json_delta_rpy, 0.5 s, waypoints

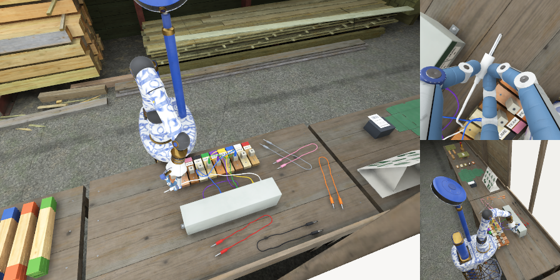R 451 -2 195, 19 -31 -93, -97 -19 -14, 6, tips 0 -22 146, 6 1 147, -4 1 145. Base. Camera 962 39 1092, -61 17 -77, 30 95 -3

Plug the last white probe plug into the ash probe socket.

{"arm": {"position": {"x": -2.0, "y": 26.9, "z": 0.0}, "rotation": {"roll": 3.4, "pitch": -2.4, "yaw": -3.4}, "grip": 0.08, "thumb": {"thumb_x": 0.0, "thumb_y": 11.3, "thumb_z": -5.2}, "index": {"index_x": -20.0, "index_y": -9.0, "index_z": -13.0}, "middle": {"middle_x": 15.2, "middle_y": -8.1, "middle_z": -11.1}}, "base": {"forward": -0.3, "left": 0.4, "turn_left": 0.0}}
